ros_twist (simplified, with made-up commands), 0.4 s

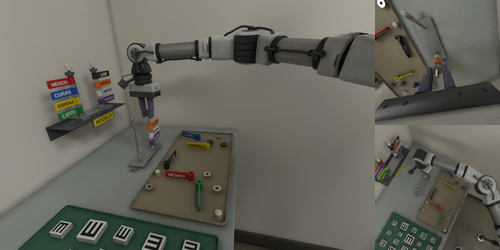R 886 170 155, 0 0 -100, 90 43 0, 23. Camera 256 467 381, 73 -57 -38, -63 -78 -5

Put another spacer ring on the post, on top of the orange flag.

twist: {linear: {x: 0.001, y: 0.004, z: -0.007}, angular: {x: 0.00, y: 0.00, z: 0.00}}
gripper: {position: 0.000}
